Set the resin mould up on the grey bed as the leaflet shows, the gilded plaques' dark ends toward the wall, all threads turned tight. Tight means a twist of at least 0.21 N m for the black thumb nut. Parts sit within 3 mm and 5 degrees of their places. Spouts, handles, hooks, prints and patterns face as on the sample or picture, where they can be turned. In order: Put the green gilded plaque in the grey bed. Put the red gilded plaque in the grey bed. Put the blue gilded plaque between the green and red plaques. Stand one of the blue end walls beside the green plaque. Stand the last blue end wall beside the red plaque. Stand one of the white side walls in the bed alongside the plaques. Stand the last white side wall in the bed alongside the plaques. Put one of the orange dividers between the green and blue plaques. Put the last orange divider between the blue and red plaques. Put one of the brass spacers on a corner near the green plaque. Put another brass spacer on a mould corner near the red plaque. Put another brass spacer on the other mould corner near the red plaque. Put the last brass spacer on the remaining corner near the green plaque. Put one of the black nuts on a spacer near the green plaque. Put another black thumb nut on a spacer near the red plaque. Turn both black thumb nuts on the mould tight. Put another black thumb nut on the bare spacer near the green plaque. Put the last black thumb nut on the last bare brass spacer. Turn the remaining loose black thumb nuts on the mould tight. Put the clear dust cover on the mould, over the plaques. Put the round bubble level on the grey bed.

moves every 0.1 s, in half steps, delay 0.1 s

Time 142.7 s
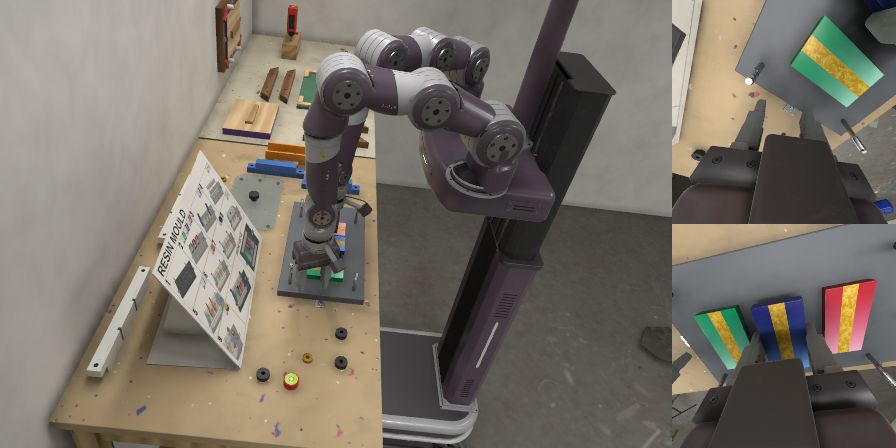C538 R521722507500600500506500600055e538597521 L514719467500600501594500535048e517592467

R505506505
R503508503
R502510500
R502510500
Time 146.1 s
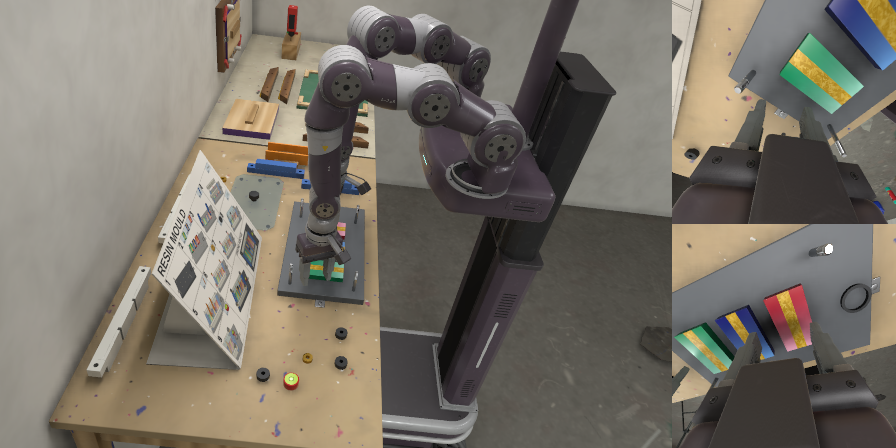C538 R521715527500600500526500597068e533588534 L516717474500600501592499540048e517590474

R506486624500516500473 L524480628500472500500
R502490623500516500500 L518486635500470500500
R502492625500514498500 L512490635502468500500
R502494625502512498500 L510490635502468500500
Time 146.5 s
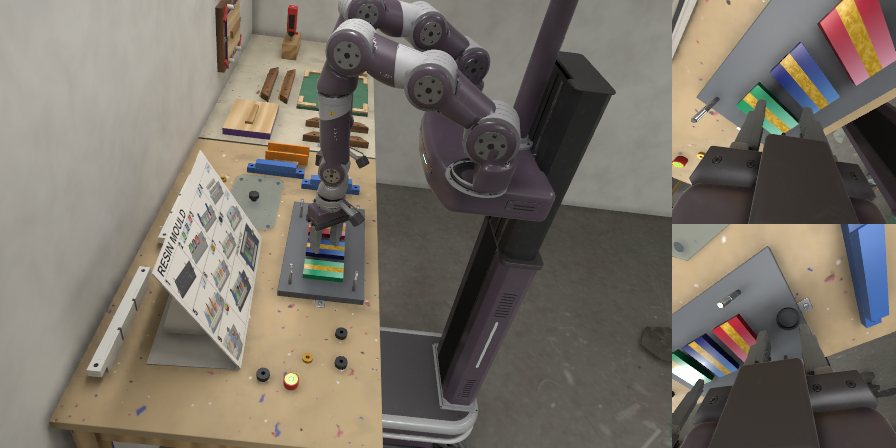C538 R522711554500600499538501593041e527583555 L520713500500600499581501558048e522586500

R502498623502512500500 L510492635502470498500
R500500623502512500500 L509492637502470498500
R502500623502512500500 L507492641500468500500
R502496623502512500500 L511494639500468500500
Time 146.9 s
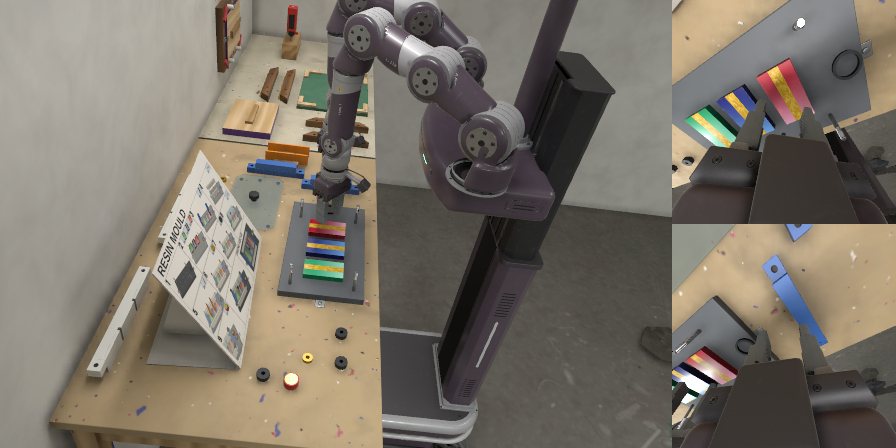C538 R522711581500600499546501589041e527583581 L522711529500600500565500576048e533586521

R502494625502512500500 L514496636502468500500
R502494625502514498500 L514496634502466498500
R497492620500514500500 L515498632502462498500
R500490606500512500500 L512502625504460501500
